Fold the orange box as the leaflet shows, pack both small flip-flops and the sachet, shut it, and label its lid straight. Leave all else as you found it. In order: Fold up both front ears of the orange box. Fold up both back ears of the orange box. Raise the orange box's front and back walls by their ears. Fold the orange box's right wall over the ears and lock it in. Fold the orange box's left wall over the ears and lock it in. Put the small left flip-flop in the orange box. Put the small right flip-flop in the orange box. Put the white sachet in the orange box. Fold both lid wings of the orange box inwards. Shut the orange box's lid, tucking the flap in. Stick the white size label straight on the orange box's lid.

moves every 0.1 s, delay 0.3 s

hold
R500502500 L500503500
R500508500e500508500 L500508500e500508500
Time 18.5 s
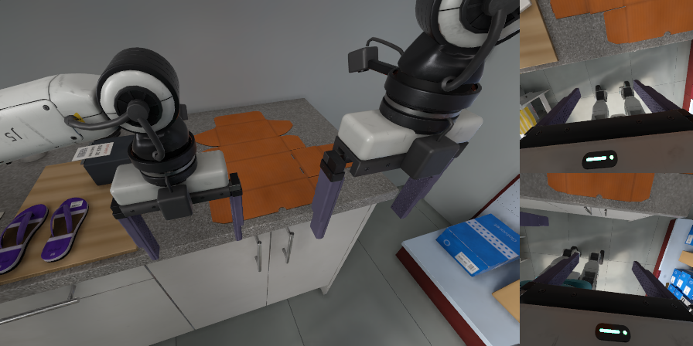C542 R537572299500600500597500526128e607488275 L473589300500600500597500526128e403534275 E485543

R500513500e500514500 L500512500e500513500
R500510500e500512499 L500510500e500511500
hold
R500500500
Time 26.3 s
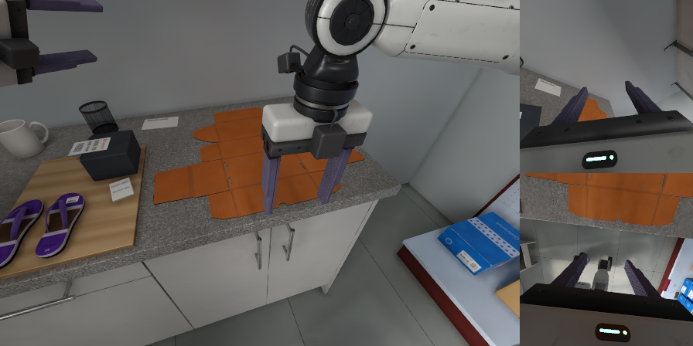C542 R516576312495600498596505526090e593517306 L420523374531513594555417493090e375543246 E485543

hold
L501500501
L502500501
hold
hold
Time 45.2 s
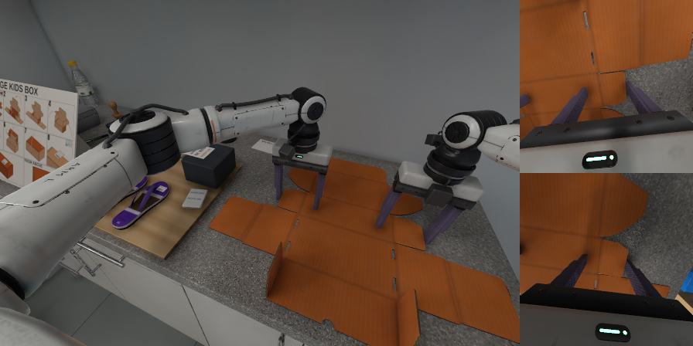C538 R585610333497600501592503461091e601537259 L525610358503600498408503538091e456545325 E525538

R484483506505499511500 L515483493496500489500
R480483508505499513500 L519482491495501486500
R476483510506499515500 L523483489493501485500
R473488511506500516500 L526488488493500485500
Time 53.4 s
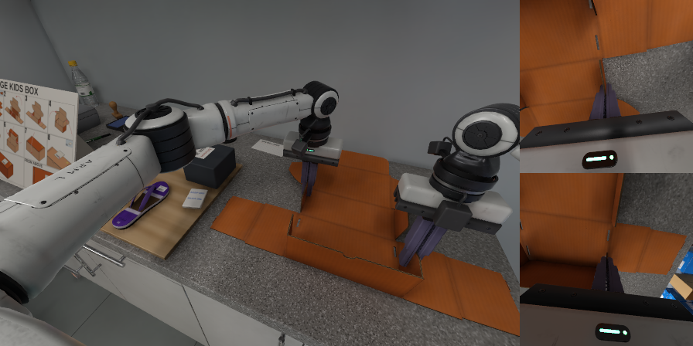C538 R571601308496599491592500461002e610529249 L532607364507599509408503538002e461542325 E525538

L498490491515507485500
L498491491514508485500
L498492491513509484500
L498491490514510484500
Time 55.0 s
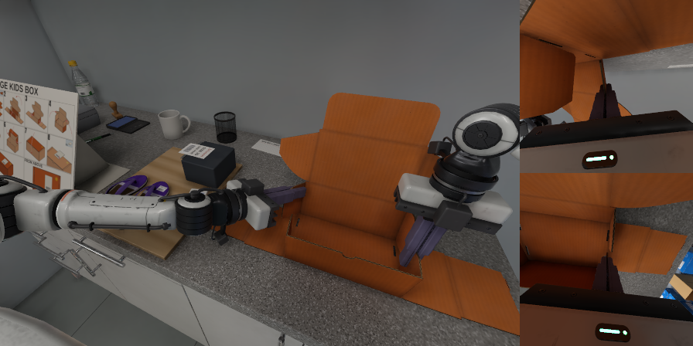C538 R571601308496599491592500462002e610529249 L526593351582523552444512582002e397566306 E525538

L503500496502483499500
L503501497500482500500
L503502497499482500500
R499501502502502499516 L503503497500482500500
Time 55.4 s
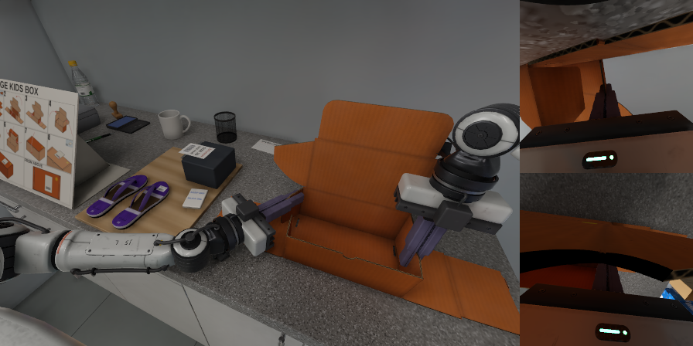C538 R571601308496599491592500462002e611529249 L524593347579505561438500579002e397579298 E525538

R497501502502502499500 L501504499499485500500
L500505501497489501500
hold
hold
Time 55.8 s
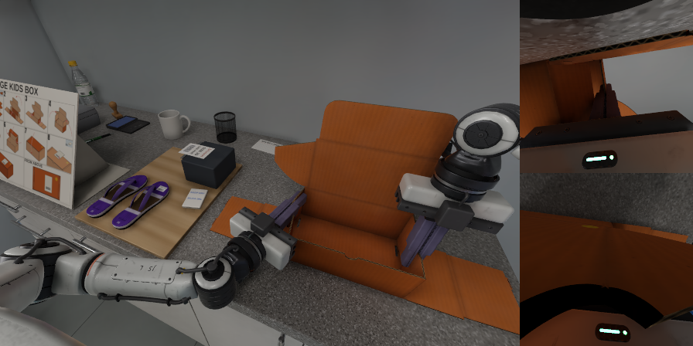C538 R572601308496599490593500462002e610529249 L525593346561503579421500561002e409591297 E525538

hold
R501500500
hold
hold
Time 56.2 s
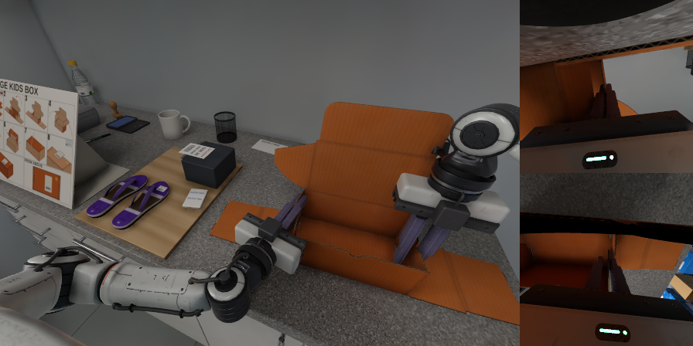C538 R570601308496600491592500461018e610529249 L525594346554506584416500554002e414595296 E525538

R500498500
R500485501
R501470503
R501463503
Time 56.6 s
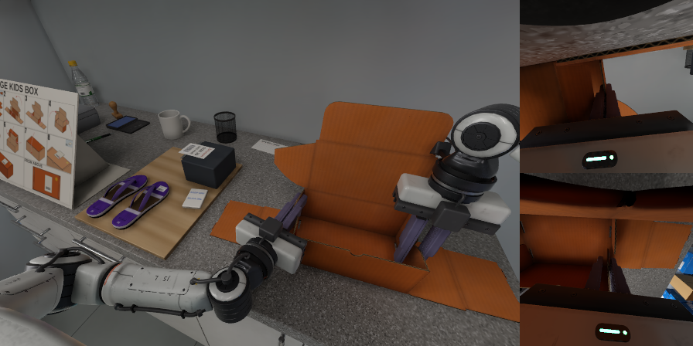C538 R570601308497600492592500461018e610529249 L525594346554506584416500554002e414595296 E525538

R504467501501500502482
R522485497505502509500 L499500500500500499500
R542503491509504516500e538515451 L499500501500500498500
R552511488512504519500e539522441 L500500501499500497500
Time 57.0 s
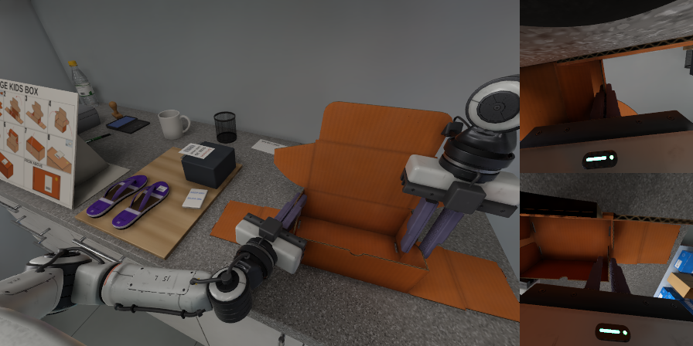C538 R571590309497600492592500461018e610524249 L525594346553506584416500553002e414595296 E525538

R551512488512504519500e531526440 L499500500499500497500
R550511488512504519500e522527446 L497500500499500497500
R551510489512505519500e514522454 L498500501499500496500
R552509489512505519500 L499500501499499497500
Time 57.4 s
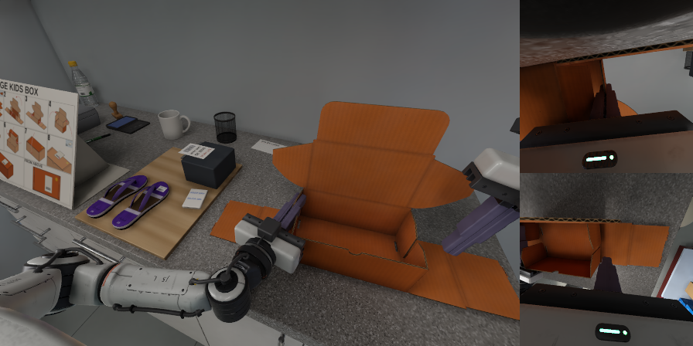C538 R586588306477597505588523458000e622529231 L524594346554505584416502554002e413595296 E525538

R552509489512504519500 L498500501499499497500
R552509488512504518500 L498500501499500497500
R548508489512504517500 L498501501499500497500
R529504493508502510500
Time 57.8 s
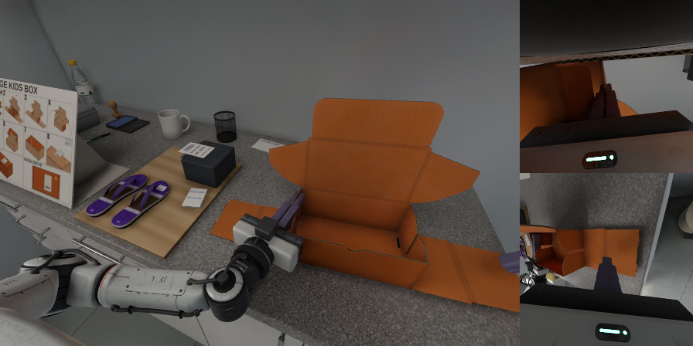C538 R609592301450583525573555460000e629539211 L524593346554503584416507553002e413595295 E525538

R509502498 L499500500499500499500
hold
L500500500
hold
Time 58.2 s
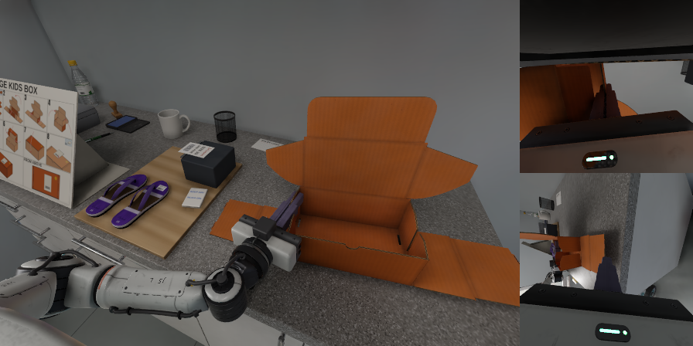C538 R628595296434564540555577467000e629547208 L523593347553502584416510553002e412595294 E525538

R500503501
R500519503
R497535506
R486531508e498508502
